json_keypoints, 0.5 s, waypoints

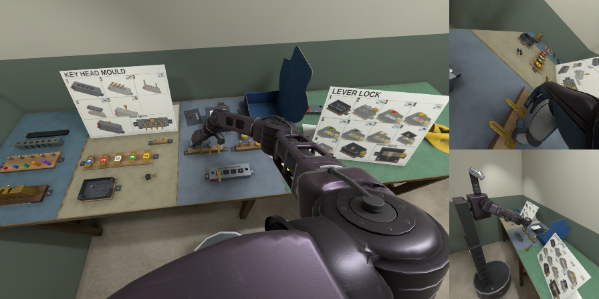R 546 -78 20, 0 0 -100, 26 97 0, 13, tips 15 22 90, 14 57 91, 5 36 62, -9 34 55, -18 33 50. Base. Head -21 58. Camera 116 -27 678, 49 -19 -85, -36 -93 0
{"arm": {"points": [546.6, -77.6, 139.9, 542.3, -93.4, 20.0, 550.7, -61.9, 19.9], "thumb": [14.8, 21.6, 90.3], "index": [14.2, 57.3, 91.5], "middle": [5.4, 36.2, 61.8], "ring": [-8.6, 34.2, 55.4], "little": [-18.0, 32.8, 50.0]}, "base": [0.0, 0.0, 0.000], "head": [-0.373, 1.010]}

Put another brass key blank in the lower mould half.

{"arm": {"points": [546.6, -77.4, 138.7, 543.4, -89.6, 18.7, 549.9, -65.4, 18.7], "thumb": [14.8, 26.6, 90.3], "index": [15.3, 52.2, 91.3], "middle": [5.5, 36.9, 61.2], "ring": [-8.6, 34.2, 55.5], "little": [-17.3, 32.8, 49.2]}, "base": [-0.1, 0.0, 0.000], "head": [-0.372, 1.007]}
